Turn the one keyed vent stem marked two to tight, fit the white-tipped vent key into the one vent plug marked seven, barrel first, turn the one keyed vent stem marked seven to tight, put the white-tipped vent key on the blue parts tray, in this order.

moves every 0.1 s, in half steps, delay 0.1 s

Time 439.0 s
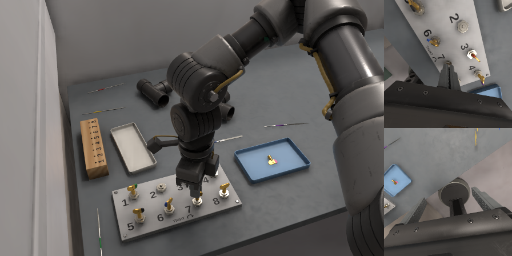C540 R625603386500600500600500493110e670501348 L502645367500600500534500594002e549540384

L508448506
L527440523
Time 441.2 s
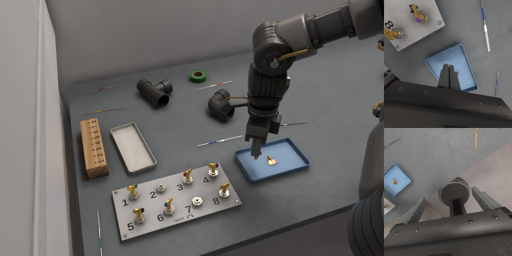C540 R625603386500600500600500493110e670501347 L540648397500600500534500594002e587544379

L500528500
L500520500
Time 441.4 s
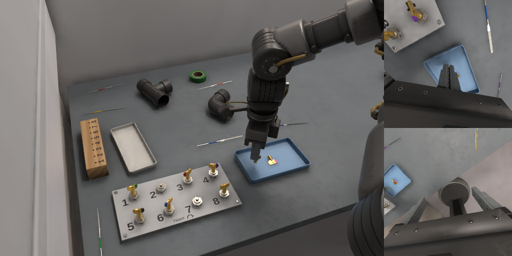C540 R625603386500600500600500493110e670501347 L540651398500600500534500594002e587547380

L500512498
L500508498
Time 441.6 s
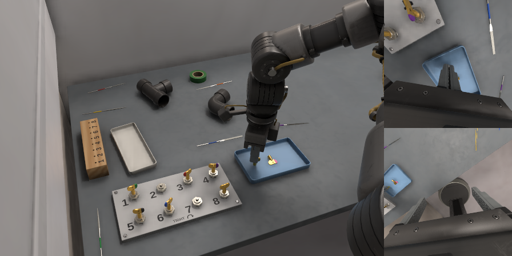C540 R625603386500600500600500493110e670501347 L540652397500600500534500594002e587548380

L500506500
hold
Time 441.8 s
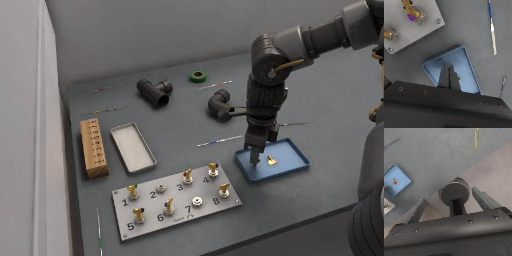C540 R625603386500600500600500493110e670501347 L540653397500600500534500594002e587548380

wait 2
L502502500500500500522
hold
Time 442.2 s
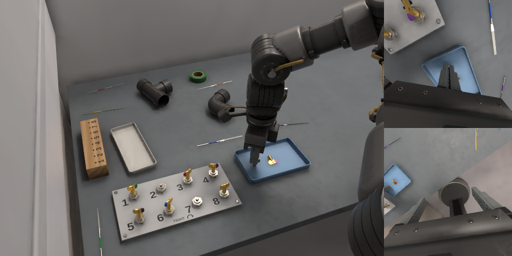C540 R625603386500600500600500493110e670501348 L540653397500600500534500594002e587548380

hold
hold
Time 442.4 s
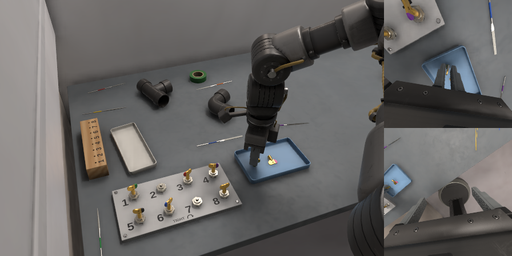C540 R625603386500600500600500493110e670501348 L540653397500600500534500594024e587549380

L500498500
L500490500
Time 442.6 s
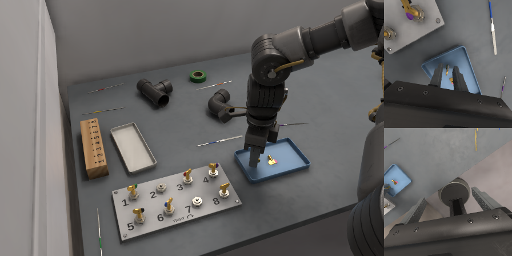C540 R625603386500600500600500493110e670501348 L540653397500600500534500594024e587549380

L500480500
L500462500
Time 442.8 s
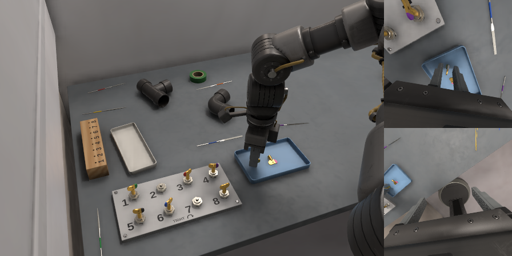C540 R625603386500600500600500493110e670501347 L540652398500600500534500594024e587547380

L500446498
L498428500e505446480
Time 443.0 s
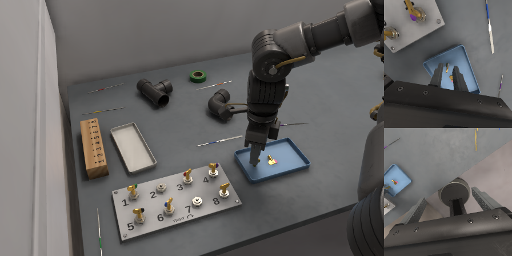C540 R625603386500600500600500493110e670501348 L540648398500600500534500594024e588544379

L500420498e503438476
L500418500
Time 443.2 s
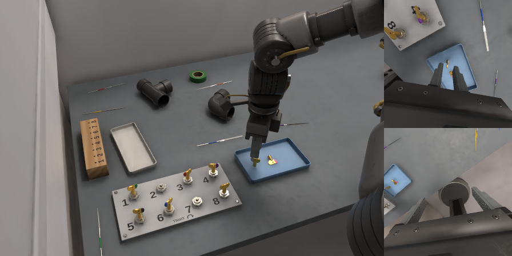C540 R625603386500600500600500493110e670501347 L540641397500600500534500594024e588538376

L500426500e499440474
L500444500e495446476
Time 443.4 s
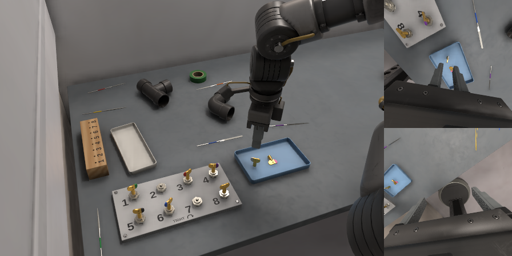C540 R625603386500600500600500493110e670501348 L540633397500600500534500594024e589532374

L500462500e493458482
L498480500e495476490
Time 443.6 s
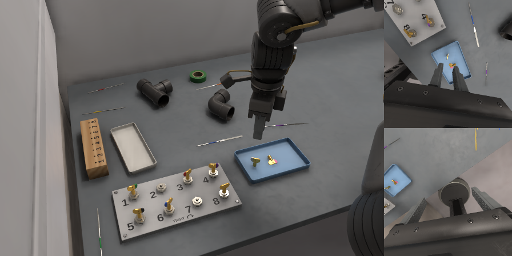C540 R625603386500600500600500493110e670501348 L540627397500600500534500594024e588527372

L500492500
hold
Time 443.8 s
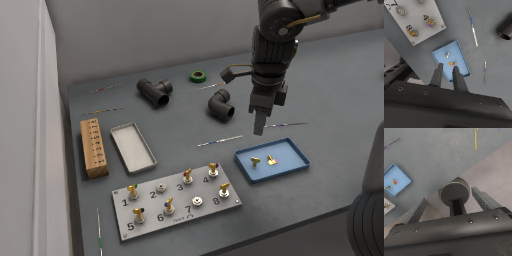C540 R625603386500600500600500493110e670501348 L540626397500600500534500594024e587526371

hold
hold
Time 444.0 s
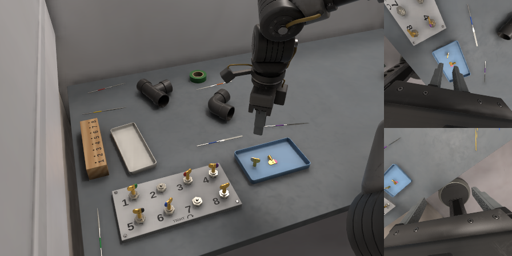C540 R625603386500600500600500493110e670501348 L540626397500600500534500594024e587526371

hold
hold
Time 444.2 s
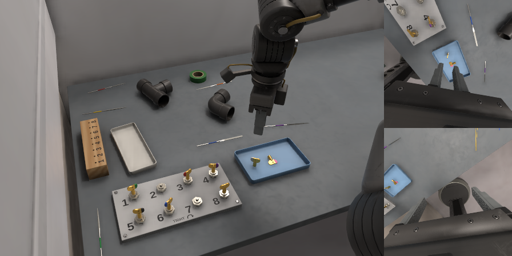C540 R625603386500600500600500493110e670501348 L540626397500600500534500594024e587526371

hold
hold
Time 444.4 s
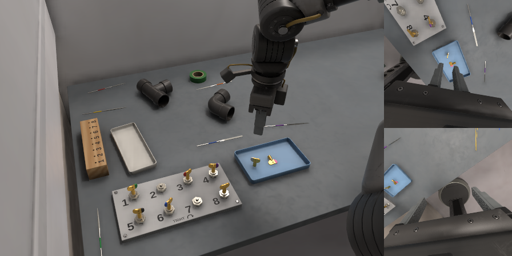C540 R625603386500600500600500493110e670501348 L540626397500600500534500594024e587526371

hold
hold
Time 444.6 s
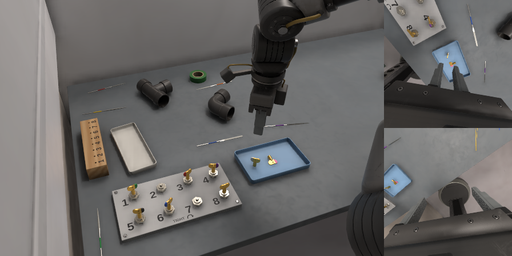C540 R625603386500600500600500493110e670501348 L540626397500600500534500594024e587526371

done
